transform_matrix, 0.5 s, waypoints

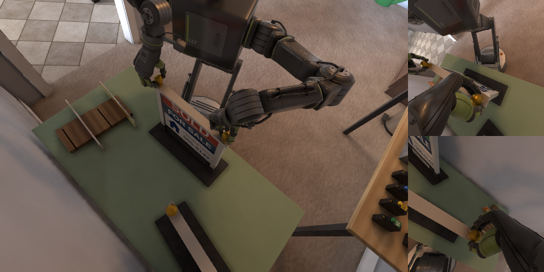R 338 -72 374, -31 13 -94, 88 -34 -34, 23, tips 15 27 124, 24 64 125, 6 66 125, -10 42 56, -22 42 51. L 444 221 373, 27 21 -94, 73 59 34, 23, tips 15 -28 124, 24 -64 125, 6 -67 125, -10 -43 56, -22 -41 51. Base. Camera 756 210 961, -43 -8 -90, -38 92 10
right matrix: 0.368 0.877 -0.310 0.338 0.930 -0.345 0.130 -0.072 0.007 -0.336 -0.942 0.374; gripper: 0.023; thumb: 0.015 0.027 0.124; index: 0.024 0.064 0.125; middle: 0.006 0.066 0.125; ring: -0.010 0.042 0.056; little: -0.022 0.042 0.051
left matrix: -0.626 0.730 0.275 0.444 0.779 0.591 0.207 0.221 -0.011 0.344 -0.939 0.373; gripper: 0.023; thumb: 0.015 -0.028 0.124; index: 0.024 -0.064 0.125; middle: 0.006 -0.067 0.125; ring: -0.010 -0.043 0.056; little: -0.022 -0.041 0.051
base: 0.000 0.000 0.000

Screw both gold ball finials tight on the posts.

right matrix: 0.969 0.234 -0.083 0.338 0.248 -0.911 0.329 -0.071 0.002 -0.339 -0.941 0.372; gripper: 0.008; thumb: 0.017 0.034 0.122; index: 0.023 0.064 0.125; middle: 0.006 0.061 0.123; ring: -0.011 0.042 0.056; little: -0.021 0.041 0.051
left matrix: 0.256 0.906 0.338 0.443 0.967 -0.239 -0.091 0.220 -0.002 0.350 -0.937 0.372; gripper: 0.008; thumb: 0.015 -0.039 0.121; index: 0.023 -0.061 0.124; middle: 0.006 -0.061 0.123; little: -0.021 -0.041 0.051
